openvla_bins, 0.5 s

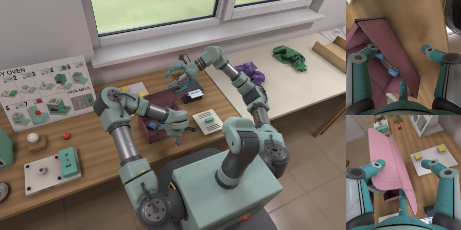R -6 -149 1086, -81 53 24, 10 -28 95, 87, tips 0 -52 147, 44 26 147, -46 24 147. L -2 89 1125, -10 30 95, 41 88 -23, 87, tips 0 51 146, 45 -26 147, -45 -26 147. Base. Camera 975, 6 -63 -77

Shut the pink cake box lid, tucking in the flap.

127 141 135 171 110 124 156 128 128 128 128 128 128 129 130 128 128 128 128 128 128 128 155 128 128 128 127 128 128 128 128 128 128 128 128
